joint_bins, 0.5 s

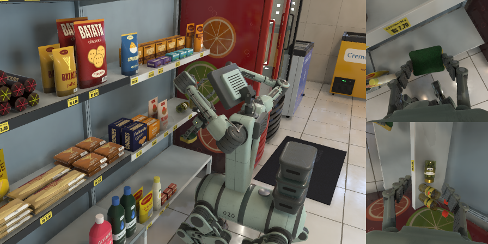R joints 59 103 -35 122 -80 67 -58, 486 -411 750, 64 12 -76, 77 -16 62, 82. L joints 124 -15 -117 105 -99 58 112, 448 -191 549, 52 -11 -85, -22 -98 0, 75. Torso joints 27. Camera -280 1425 1390, 40 -83 -39, -89 -45 5

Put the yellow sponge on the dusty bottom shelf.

109 88 129 120 71 132 119 180 57 139 121 130 48 156 132 164 128
